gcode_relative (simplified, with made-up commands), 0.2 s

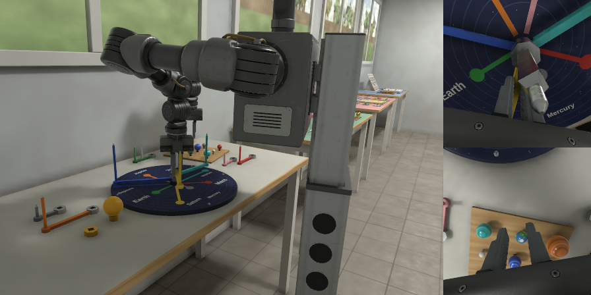R 480 -371 122, 0 0 -100, 93 36 0, 26. L 381 -23 82, 0 0 -100, -87 -50 0, 11. Base. Camera -93 995 469, 29 -92 -26, -95 -30 3

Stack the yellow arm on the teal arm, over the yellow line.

T2 G91 G1 X0.0 Y0.0 Z-6.3 A0.0 B0.0 C0.0 S0.2
